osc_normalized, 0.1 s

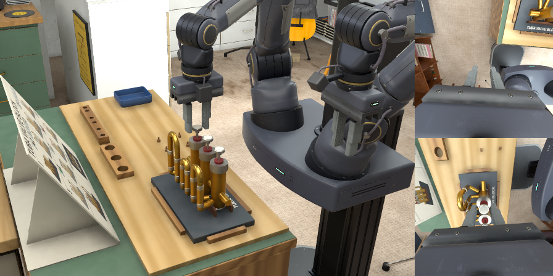R 422 59 1049, 0 0 -100, -100 -3 0, 33. L 267 377 1124, -1 0 -100, 0 -100 0, 29. Base. Camera 856 996 1583, -39 -79 -48, -90 44 1

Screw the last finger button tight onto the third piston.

[-0.004, 0.001, 0.007, 0.000, 0.000, 0.000, 0.32, 0.000, 0.000, 0.000, 0.000, 0.000, 0.000, 0.47, 0.000, 0.000, 0.000]
